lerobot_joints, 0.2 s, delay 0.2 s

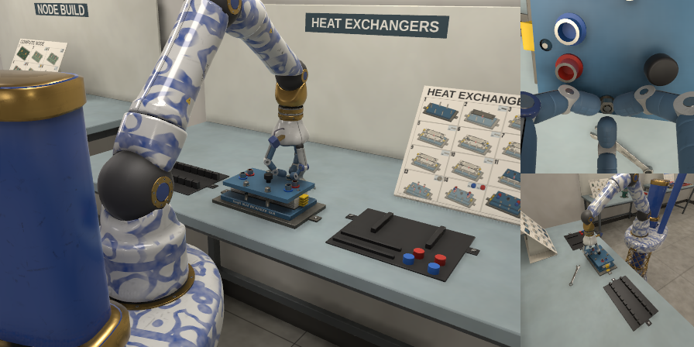R joints 15 34 -2 92 2 53 -65, 542 -144 71, 1 0 -100, 68 73 1, 14, tips 0 -15 133, 13 7 132, -13 8 132. Torso joints 503. Base. Camera -546 -354 496, 91 24 -35, 25 -97 -1
{"j1.pos": 15.5, "j2.pos": 33.7, "j3.pos": -1.9, "j4.pos": 92.3, "j5.pos": 1.9, "j6.pos": 53.3, "j7.pos": -65.5, "grip.pos": 10, "thumb_x.pos": 0.0, "thumb_y.pos": -15.4, "thumb_z.pos": 132.8, "index_x.pos": 12.8, "index_y.pos": 7.4, "index_z.pos": 132.3, "middle_x.pos": -13.4, "middle_y.pos": 7.5, "middle_z.pos": 132.3, "t1.pos": 502.6, "forward.pos": 0.0, "left.pos": 0.0, "turn_left.pos": 0.0}

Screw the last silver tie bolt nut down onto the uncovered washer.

{"j1.pos": 23.3, "j2.pos": 34.3, "j3.pos": 9.0, "j4.pos": 91.9, "j5.pos": -5.6, "j6.pos": 53.8, "j7.pos": -113.1, "grip.pos": 10, "thumb_x.pos": 0.0, "thumb_y.pos": -15.6, "thumb_z.pos": 132.9, "index_x.pos": 12.2, "index_y.pos": 7.0, "index_z.pos": 132.2, "middle_x.pos": -13.3, "middle_y.pos": 7.6, "middle_z.pos": 132.4, "t1.pos": 503.2, "forward.pos": -0.1, "left.pos": 0.0, "turn_left.pos": 0.0}
